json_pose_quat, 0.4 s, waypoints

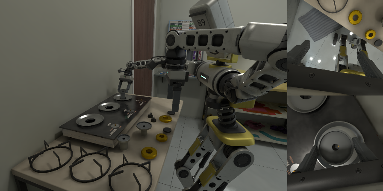R 587 -418 148, 28 38 -88, 81 -59 0, 77. L 309 260 315, 0 0 -100, 0 -100 0, 110. Base. Camera 407 796 517, 1 -95 -32, -100 -2 2
{"right": {"position": [0.587, -0.418, 0.148], "rotation": [0.110, -0.866, -0.438, -0.216], "gripper": 0.077}, "left": {"position": [0.309, 0.260, 0.315], "rotation": [0.000, 1.000, 0.000, 0.000], "gripper": 0.110}, "base": [0.000, 0.000, 0.000]}

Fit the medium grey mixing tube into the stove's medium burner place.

{"right": {"position": [0.588, -0.420, 0.127], "rotation": [0.107, -0.866, -0.437, -0.217], "gripper": 0.069}, "left": {"position": [0.308, 0.260, 0.316]}}
